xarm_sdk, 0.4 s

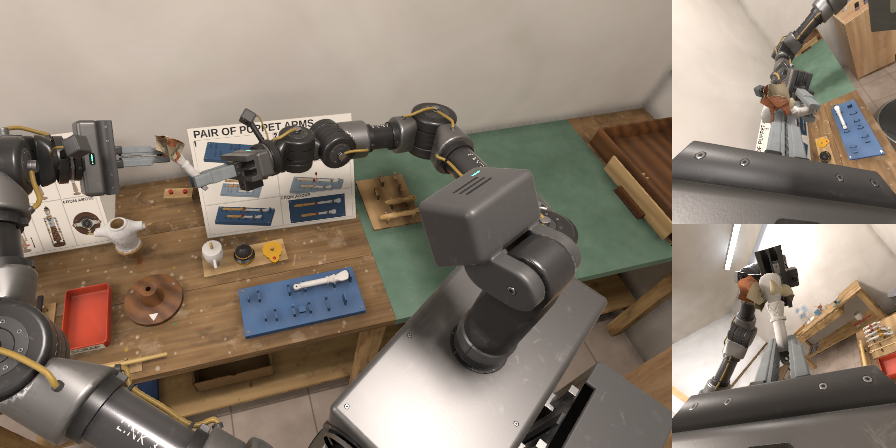R 572 37 446, 16 97 18, 82 -3 -58, 14. L 613 69 500, -28 -90 -35, -51 44 -74, 2. Base. Camera 49 292 1047, 38 -47 -80, -73 -68 5
right.set_servo_cartesian([571.7, 36.9, 445.9, -72.5, -52.7, -23.7])
right.set_gripper_position(106)
left.set_servo_cartesian([612.8, 69.1, 500.0, -115.1, -35.3, 177.7])
left.set_gripper_position(13)
base.move(0.0, 0.0, 0.0)

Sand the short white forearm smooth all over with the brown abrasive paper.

right.set_servo_cartesian([572.1, 37.8, 446.7, -72.4, -52.9, -23.6])
right.set_gripper_position(0)
left.set_servo_cartesian([614.1, 67.2, 497.8, -115.6, -35.2, 178.0])
left.set_gripper_position(0)
base.move(0.1, 0.0, 0.0)
